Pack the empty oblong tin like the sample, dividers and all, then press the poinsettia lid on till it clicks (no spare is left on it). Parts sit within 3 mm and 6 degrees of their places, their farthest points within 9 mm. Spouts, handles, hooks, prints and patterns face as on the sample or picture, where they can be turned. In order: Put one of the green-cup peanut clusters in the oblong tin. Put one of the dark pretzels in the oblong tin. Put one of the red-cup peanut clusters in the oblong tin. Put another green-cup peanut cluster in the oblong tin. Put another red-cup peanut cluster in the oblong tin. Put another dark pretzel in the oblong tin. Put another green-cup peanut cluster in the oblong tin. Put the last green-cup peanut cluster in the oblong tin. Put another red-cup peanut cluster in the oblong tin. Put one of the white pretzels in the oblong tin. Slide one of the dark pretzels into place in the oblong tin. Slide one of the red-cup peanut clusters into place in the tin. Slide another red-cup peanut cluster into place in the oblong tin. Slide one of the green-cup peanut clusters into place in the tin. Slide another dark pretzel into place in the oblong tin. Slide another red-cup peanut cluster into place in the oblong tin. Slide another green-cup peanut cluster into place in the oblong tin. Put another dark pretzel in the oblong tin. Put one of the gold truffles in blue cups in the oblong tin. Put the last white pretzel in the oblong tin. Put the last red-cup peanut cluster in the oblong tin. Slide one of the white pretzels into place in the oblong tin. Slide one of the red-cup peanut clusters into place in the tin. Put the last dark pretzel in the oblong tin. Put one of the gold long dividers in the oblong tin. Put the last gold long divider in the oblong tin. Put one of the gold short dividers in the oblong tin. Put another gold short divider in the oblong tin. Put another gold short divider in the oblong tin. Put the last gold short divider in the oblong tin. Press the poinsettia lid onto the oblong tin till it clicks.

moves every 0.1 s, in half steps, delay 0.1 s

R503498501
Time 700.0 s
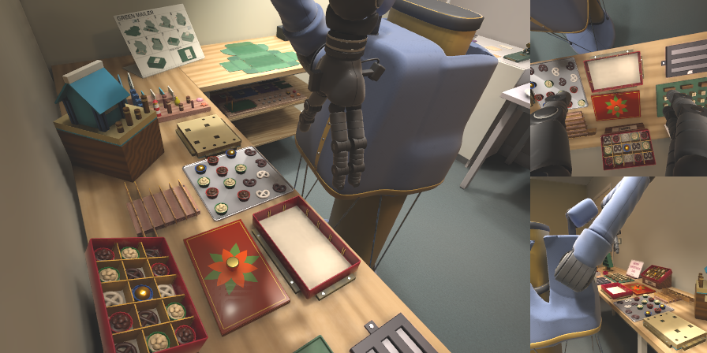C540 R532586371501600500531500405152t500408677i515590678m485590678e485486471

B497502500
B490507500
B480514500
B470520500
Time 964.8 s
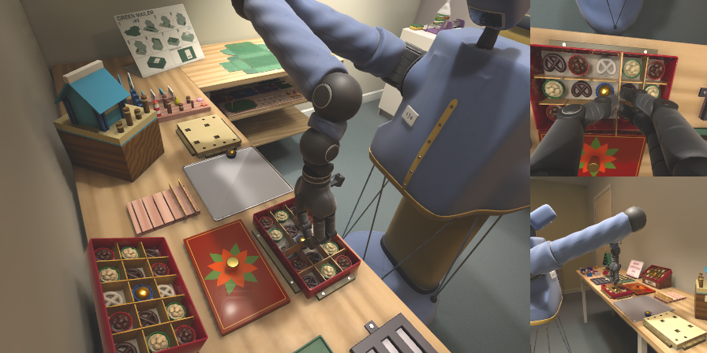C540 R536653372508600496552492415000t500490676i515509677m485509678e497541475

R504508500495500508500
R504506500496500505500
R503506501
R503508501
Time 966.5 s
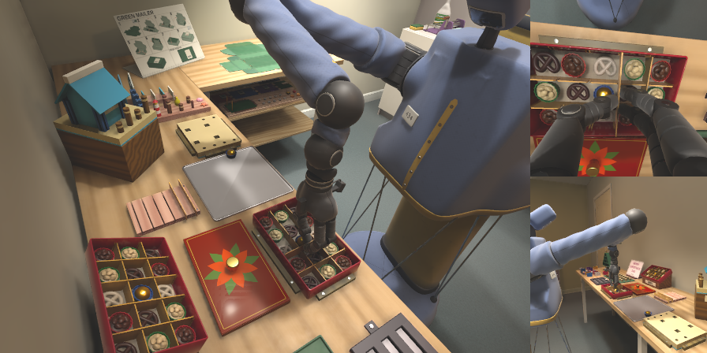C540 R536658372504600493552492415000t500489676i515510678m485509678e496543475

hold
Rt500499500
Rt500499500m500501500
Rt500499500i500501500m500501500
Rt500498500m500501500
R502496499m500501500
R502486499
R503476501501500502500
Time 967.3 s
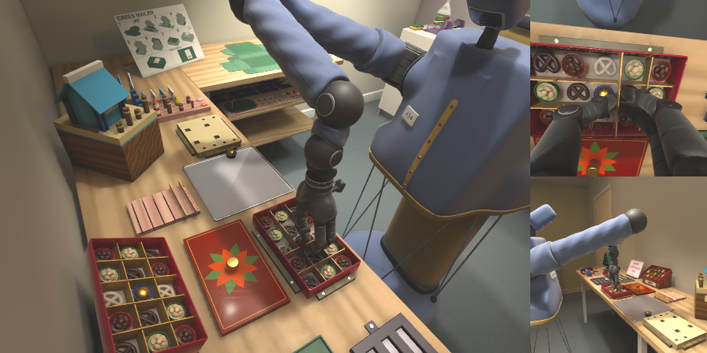C540 R536658372504600493552492415006t500485676i515513678m485513678e496543475

R504470500502500503500
R504472500509500506500e526454478
R503482501522500512500e564412430
R501492502534500519500e601386390
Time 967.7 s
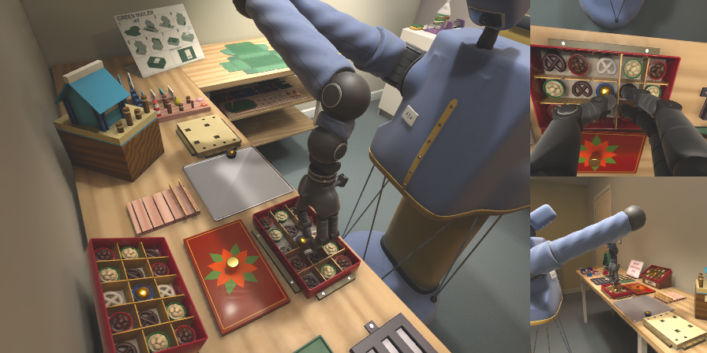C540 R536653372502600495552495415007t500485676i515514678m485514678e499538473

R501498502540500522500e612402371
R499498506535500521500
R498500504522500512500e562470429
R498506504510502505500e538480463
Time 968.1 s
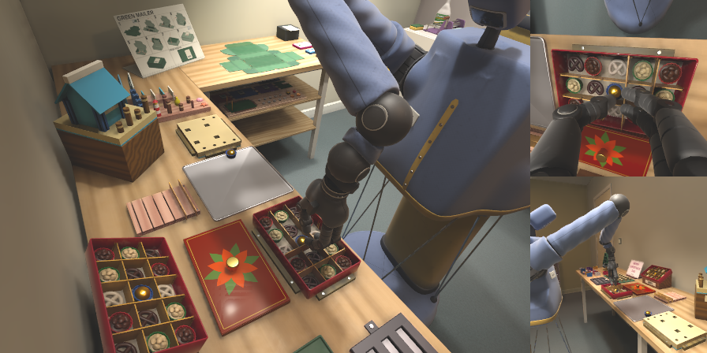C540 R536652373490598517551520416007t500485676i515514678m485514678e519519451

R499514503e522488479
R504520500e510498486
R503524501e500508488
R502524499
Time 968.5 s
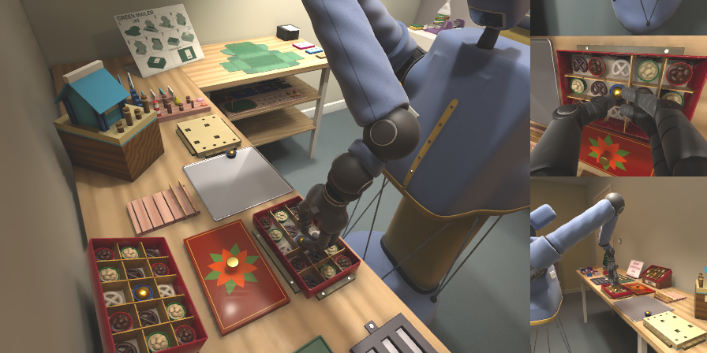C540 R535654374487596524550528418006t500485676i515513678m485513678e525516445

R502516499i500501501
R503508501
Ri500503501m500503501
R501506502m500504502
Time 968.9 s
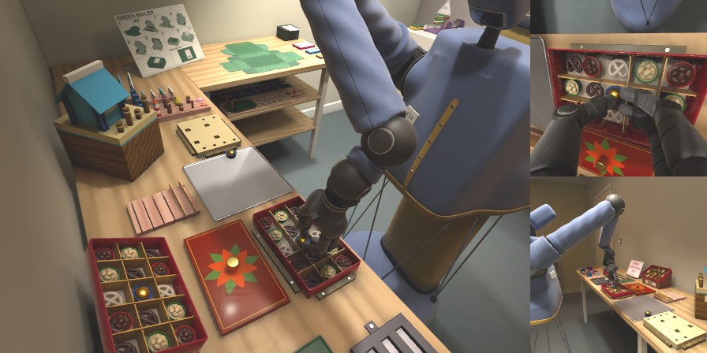C540 R535658374487596524550527418005t500485676i515511677m485512677e524517444

Ri500504502
Ri500505502m500505502
R501500502i500506503m500506503
R501490502
R499476503500498500500i500506503m500506503
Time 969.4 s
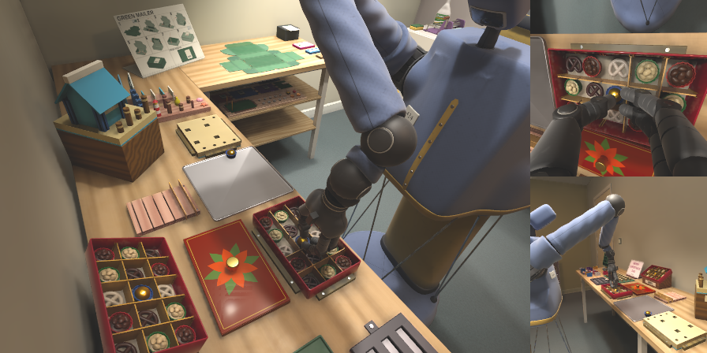C540 R535657374487596524550527418006t500485676i515513678m485513677e524517444

R493458504500494500500
R474454512497486499500i500499499m500499499
R442470525493470497500i500497498m500497498e486474564
R409490540491456494500e468482587
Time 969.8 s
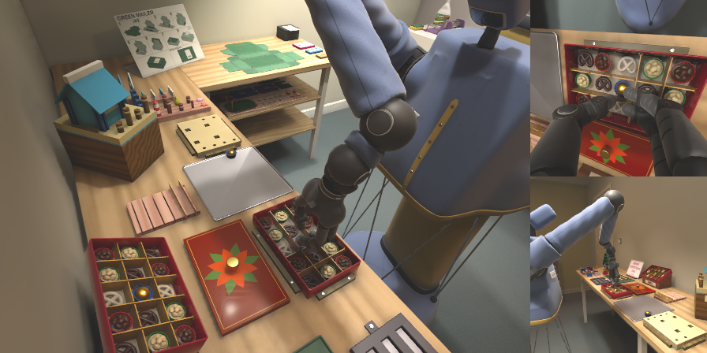C540 R531650375485597521556526421009t500485676i515516679m485516679e525513449

R387500549492446491500e457492604
R379502552491440489500i500499500m500499500e453500611
R378504550491438489500e456506609
R378502550494438490500e461510601
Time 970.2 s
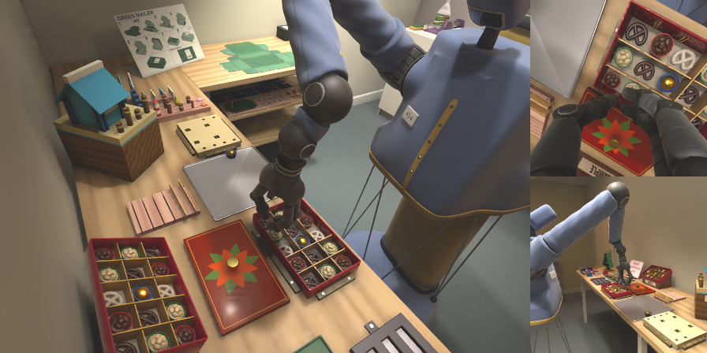C540 R511651384486598511581518444008t500485676i515514678m485514678e517510469

R378502550495438489500e467514590
R378502550495438489500e473516577
R375502550497440488500e477516560
R377502548500440488500e481516536
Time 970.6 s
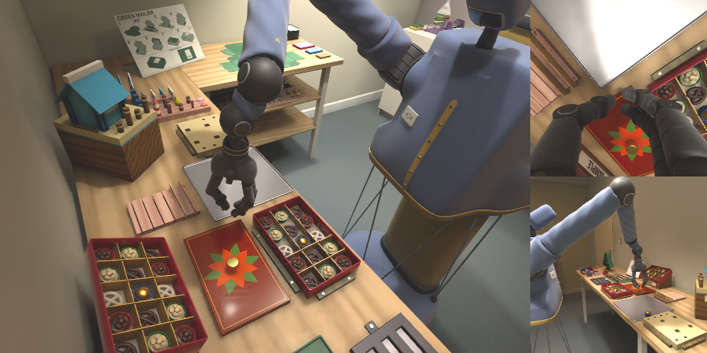C540 R482652396494600501599506489007t500485676i515514678m485514678e511512488

R378504547500438488500e485516514
R380504546501438490500e483526499
R383502544503442491500e469548496
R401502538505450492500e464558492
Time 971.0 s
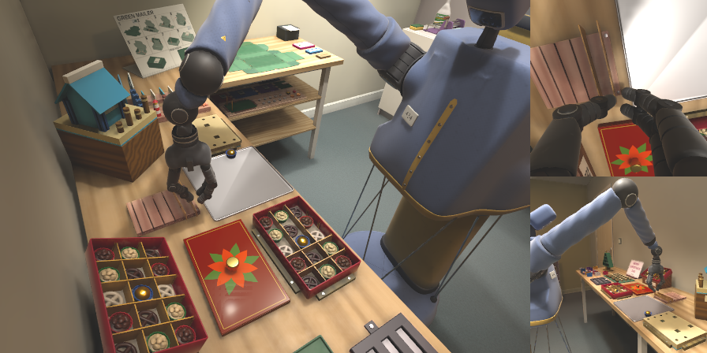C540 R459653405503600499596498527007t500485676i515514678m485514678e508515493

R435502525502466496500e473544491
R470498512502482499500e486526490
R493494504
hold
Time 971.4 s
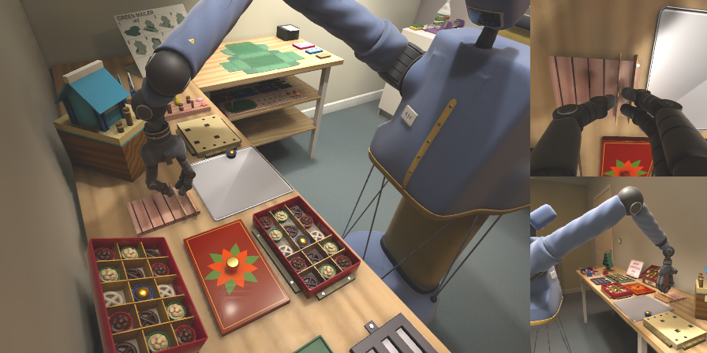C540 R443654412508600502585492551007t500485676i515514678m485514678e503523492

R503498498
hold
hold
hold
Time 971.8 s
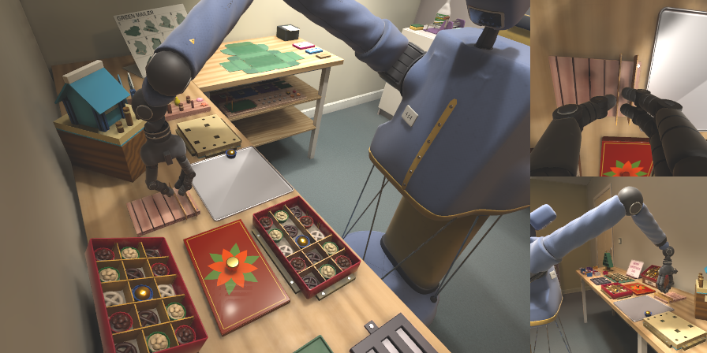C540 R443654412507600502586493551007t500485676i515514678m485514678e502523492

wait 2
R502498499e492514498
R502502499e488522503
R501512502e483528504
R503520501e479536504
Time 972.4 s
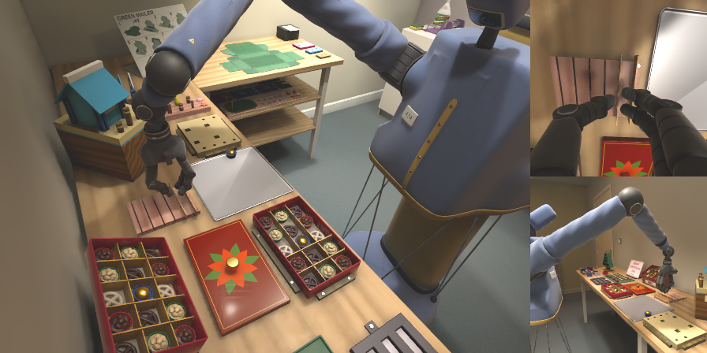C540 R443654411507600502586493551007t500485676i515514678m485514678e502525493

R502526499e475544506
R503528498e474550507
R503522501e477544508
R503510501e483532506
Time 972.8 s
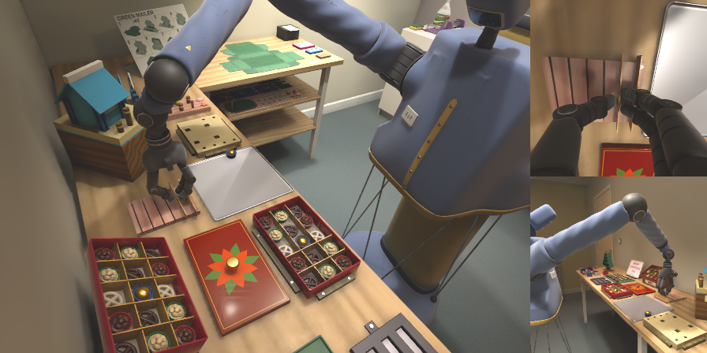C540 R443659412507600502586493551007t500485676i515514678m485514678e498532495

Re490520499
hold
hold
hold
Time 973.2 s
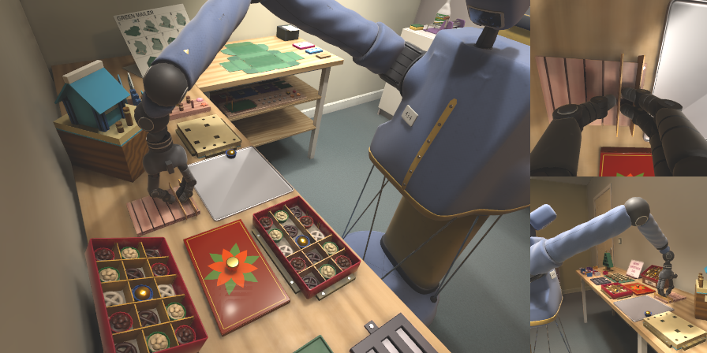C540 R443661412507600502586493551007t500485676i515514678m485514678e496535497

hold
Rt500503500i500496500m500496500
Rt500504500i500495500m500495500
Rt500504500i500495500m500495500
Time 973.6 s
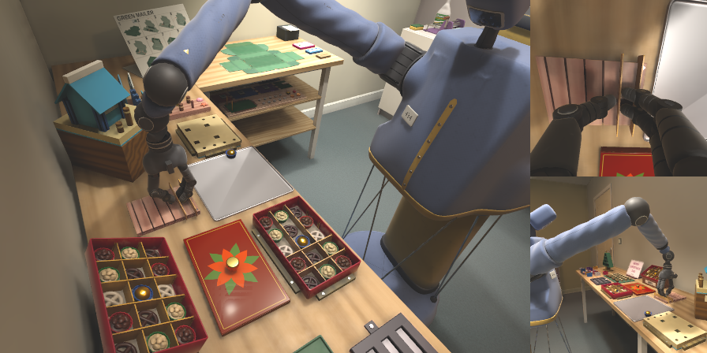C540 R443661412507600503586493551006t500485676i515513678m485513678e496535496

Rt500504500i500495500m500495500
Rt500503499i500497499m500497499
Rt500509495i500492496m500493496
Rt500516491i500487493m500488493
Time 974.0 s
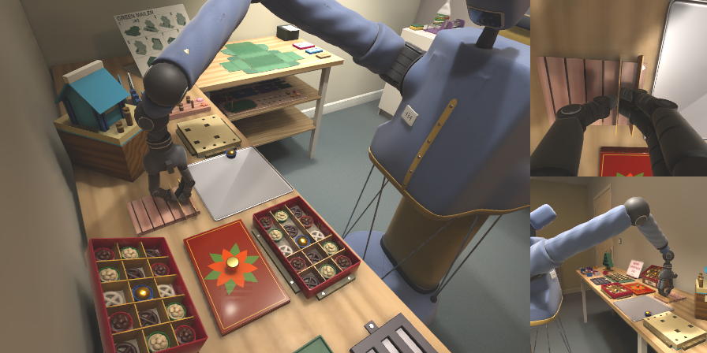C540 R443661412507600503586493551000t500488677i515510679m485509679e496535496

Rt500517491i500486493m500486493
hold
R502486499
R502472499
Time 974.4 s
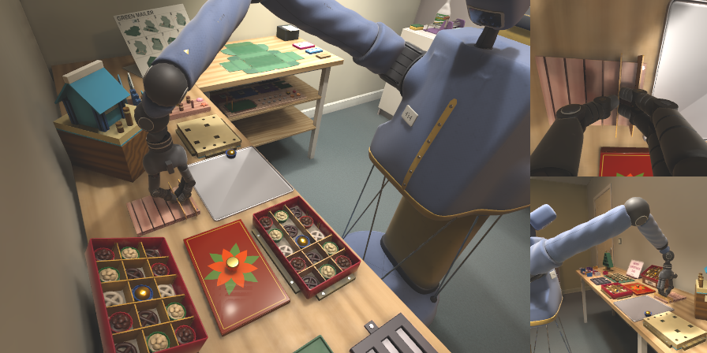C540 R443661412507600503586493551000t500490675i515509678m485509677e496535496

R503448498
R507434496500502500500
R525442491500512500500
R550464485503524501500
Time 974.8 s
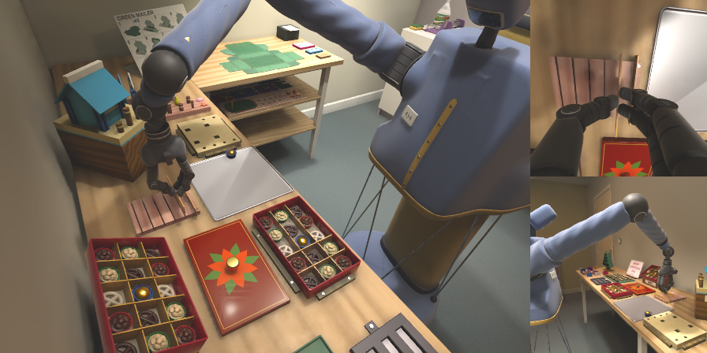C540 R444653411507600502586493551000t500490675i515508677m485509677e498531497

R583486473502542499500
R609498463502556499500e492514517
R623502459502564499500e489520516
R628500456502566499500e488522510
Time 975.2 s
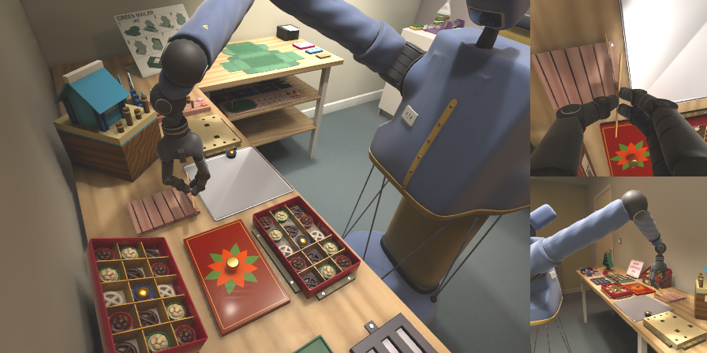C540 R459649406507600501596493525000t500490675i515508677m485509677e498530501

R628500456500566500500e486526504
R628502456499566498500e486528497
R628504456499568498500e488528489
R628502456501568497500e489528479
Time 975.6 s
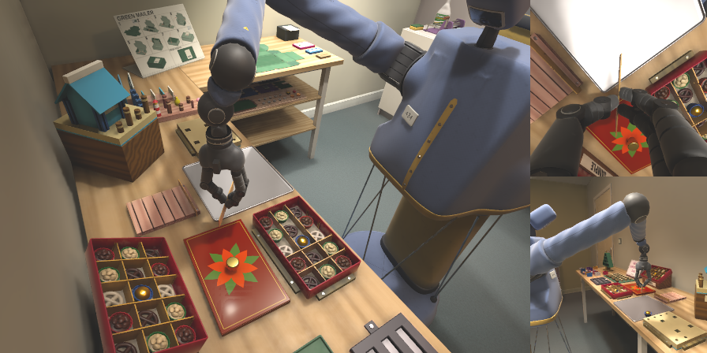C540 R485649397506600499597494478000t500490675i515508677m485509677e496533502

R629502457501566497500e490526470
R627502457499566498500e495518463
R623502459499564498500e510488453
R612502464499558498500e514482451
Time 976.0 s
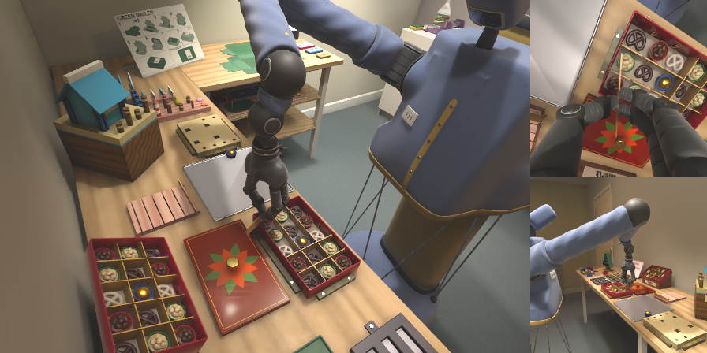C540 R508650389505600496580494440000t500490675i515508677m485509677e495537496

R583500473499542498500e508494464
R547500484498524497500e500508481
R517500494500510496500
hold
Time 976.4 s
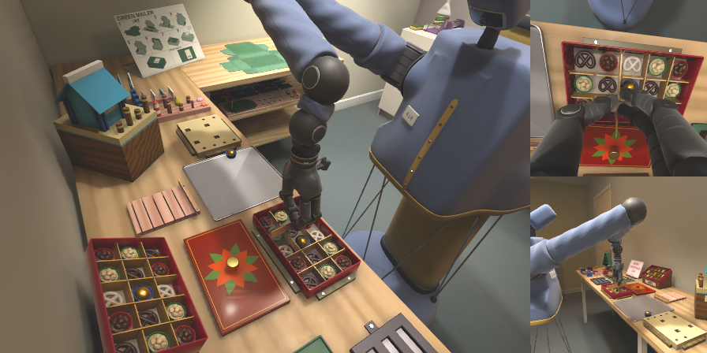C540 R527650383503600495554494416000t500490675i515508677m485509677e497534487

hold
R503498498
hold
hold
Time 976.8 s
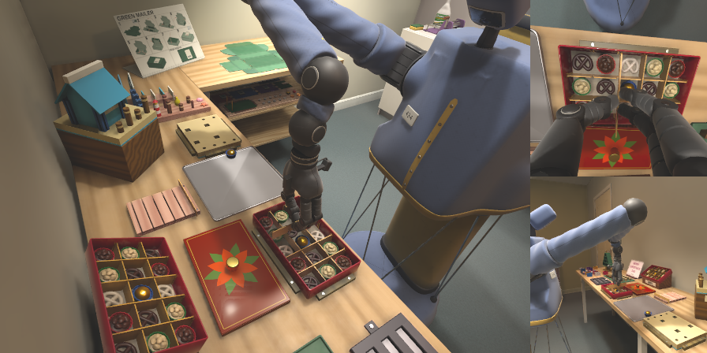C540 R529650382505600494551493415000t500490675i515508677m485509677e497534487

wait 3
R504498500
R506502501502500496500
R508504502504500495500
R506508501504500495500
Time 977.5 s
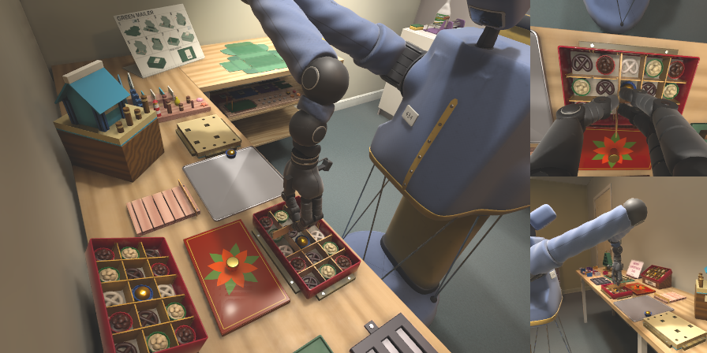C540 R529651382506600495551493415000t500490675i515508677m485509677e497535487

R504508500504500495500
R502506499
R502504499
R502504499
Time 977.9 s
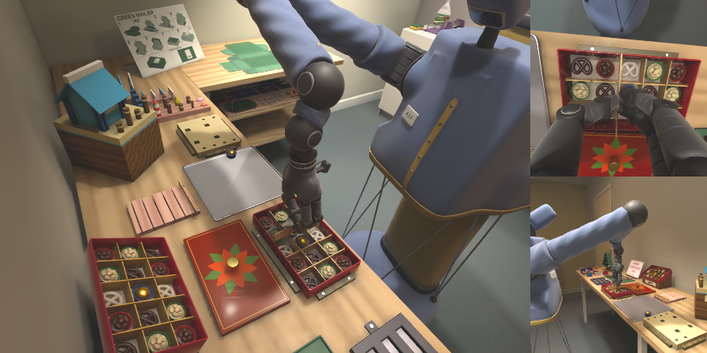C540 R530652383509600497551493414000t500490675i515508677m485509677e496536486

R501504497
R501506497499500503500
R503508501496500505500
R506508501495500508500
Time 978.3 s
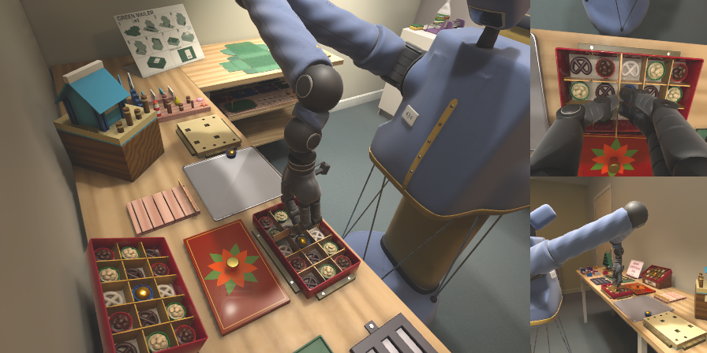C540 R529654382508600497551493414000t500490675i515508677m485509677e496537486

R504506500
R504506500498500504500
R503508501
R503508501
